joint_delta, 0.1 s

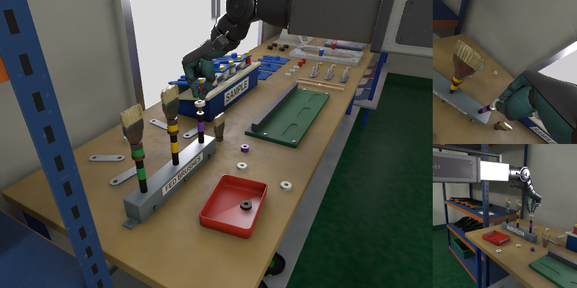R joints 5 89 117 2 -52 -7, 755 -49 193, 0 -5 -100, 100 0 0, 2, tips 21 39 122, 21 56 121, 4 56 123, -9 31 79, -18 32 70. Torso joints 702. Camera 382 533 480, 42 -74 -53, -87 -49 0

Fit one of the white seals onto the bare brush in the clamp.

R501493500501507499501t500500500i500500500m500500501r500500500l500500500
